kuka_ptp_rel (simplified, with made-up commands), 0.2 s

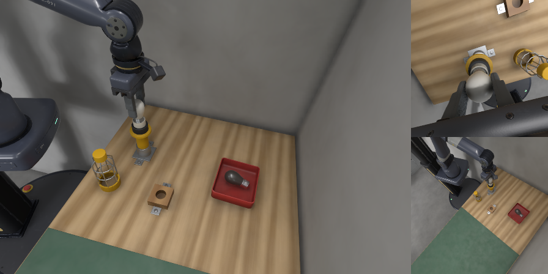R joints 8 27 83 0 70 -169, 497 -62 187, 0 -1 -100, -33 -94 1, 38. Torso joints 459. Camera 614 -573 604, 10 69 -72, 99 -7 7

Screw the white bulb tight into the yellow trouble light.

PTP_REL {A1 0.03, A2 0.05, A3 -0.06, A4 0.06, A5 0.10, A6 17.11}
GRIP(33.8)
